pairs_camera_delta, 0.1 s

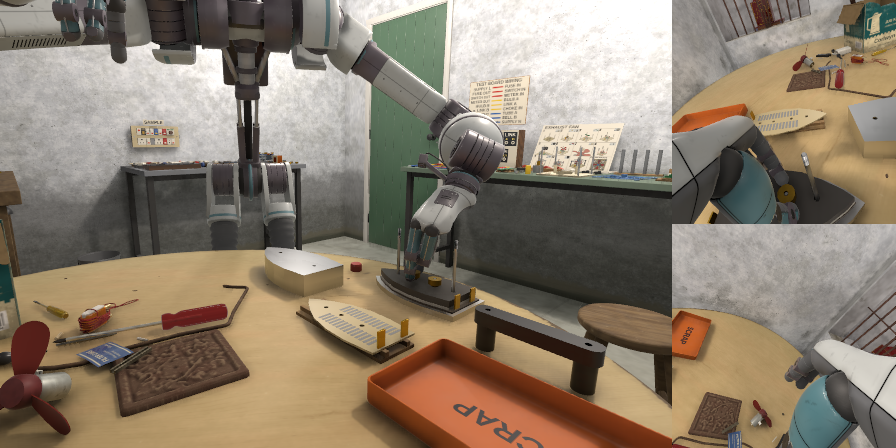R -310 -246 523, 0 98 21, 25 20 -95, 119, tips 21 -14 152, 30 130 154, 6 130 155. L 153 85 750, -21 92 33, 47 -19 86, 12, tips 22 -36 153, 24 -81 154, 9 -55 79. Base. Camera 291, 0 -98 -21

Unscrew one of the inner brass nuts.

R: position x=+0 y=+0 z=+0 rotation rx=+0.1 ry=+0.0 rz=-0.1 | L: position x=-2 y=+0 z=-1 rotation rx=+0.2 ry=+21.3 rz=+5.1 grip=+2 thumb thumb_x=+0 thumb_y=+2 thumb_z=+0 index index_x=-1 index_y=-2 index_z=+0 middle middle_x=+0 middle_y=+2 middle_z=+8 | base forward=+0 left=+0 turn_left=+0.0
